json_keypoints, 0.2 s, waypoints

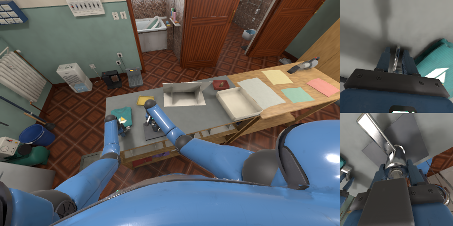R 546 36 121, 0 0 -100, -31 -95 0, 54. L 547 315 18, 0 0 -100, 88 47 0, 32. Base. Camera 99 -12 899, 55 -9 -83, -16 -99 0
{"right": {"points": [545.6, 35.6, 241.1, 557.1, 70.8, 121.1, 533.9, 0.5, 121.0]}, "left": {"points": [547.0, 315.5, 137.6, 569.8, 327.5, 17.6, 524.2, 303.0, 17.6]}, "base": [0.0, 0.0, 0.000]}

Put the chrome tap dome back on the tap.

{"right": {"points": [546.1, 35.6, 236.7, 560.7, 80.9, 116.8, 530.8, -9.3, 116.7]}, "left": {"points": [548.7, 316.8, 137.0, 557.3, 321.3, 17.0, 539.7, 311.8, 17.0]}, "base": [0.1, 0.1, 0.000]}
